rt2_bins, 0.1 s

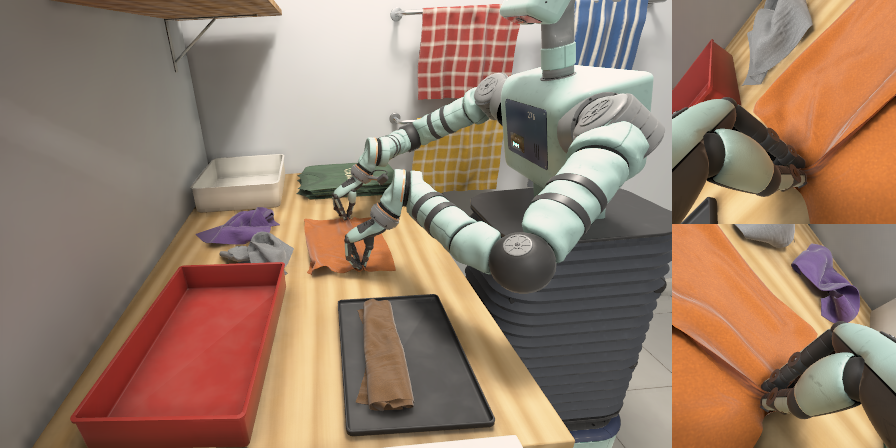R 539 -144 800, -1 0 -100, 100 7 -1, 0, tips 12 32 106, 19 40 105, 2 39 105. L 525 120 799, 0 0 -100, -100 -3 -1, 0, tips 11 -32 105, 18 -42 105, 4 -41 105. Base. Camera 597 877 1258, -3 -90 -43, -100 5 -5

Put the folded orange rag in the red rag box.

0 126 128 136 128 128 126 255 128 128 128 128 128 128 128 128 128 126 127 136 127 129 130 254 128 128 128 128 128 128 128 128 128 128 128 128
